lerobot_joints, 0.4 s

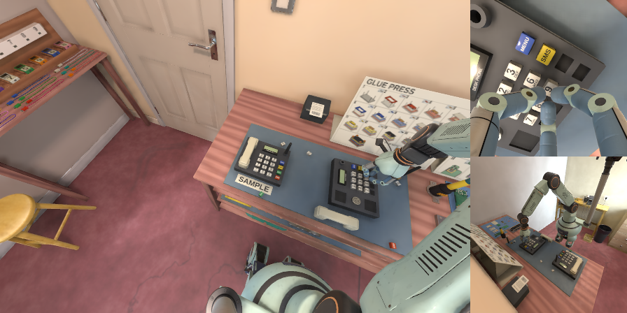R joints 18 36 97 4 39 67, 482 -169 874, 1 -1 -100, 3 -100 1, 8, tips 0 -12 145, 10 6 145, -10 5 145. Torso joints 276. Base. Camera 33 235 1508, 44 19 -88, 38 -92 0
{"j1.pos": 18.5, "j2.pos": 35.8, "j3.pos": 97.4, "j4.pos": 3.6, "j5.pos": 39.0, "j6.pos": 66.9, "grip.pos": 5, "thumb_x.pos": 0.0, "thumb_y.pos": -12.3, "thumb_z.pos": 145.1, "index_x.pos": 10.1, "index_y.pos": 5.7, "index_z.pos": 144.7, "middle_x.pos": -10.0, "middle_y.pos": 5.4, "middle_z.pos": 144.8, "t1.pos": 276.1, "forward.pos": 0.0, "left.pos": 0.0, "turn_left.pos": 0.0}

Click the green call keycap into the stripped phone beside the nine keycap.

{"j1.pos": 11.7, "j2.pos": 28.8, "j3.pos": 110.6, "j4.pos": 2.4, "j5.pos": 32.4, "j6.pos": 77.2, "grip.pos": 24, "thumb_x.pos": 0.0, "thumb_y.pos": -25.2, "thumb_z.pos": 146.1, "index_x.pos": 21.4, "index_y.pos": 12.6, "index_z.pos": 146.2, "middle_x.pos": -21.5, "middle_y.pos": 12.3, "middle_z.pos": 146.3, "t1.pos": 276.1, "forward.pos": 0.0, "left.pos": -0.1, "turn_left.pos": 0.0}
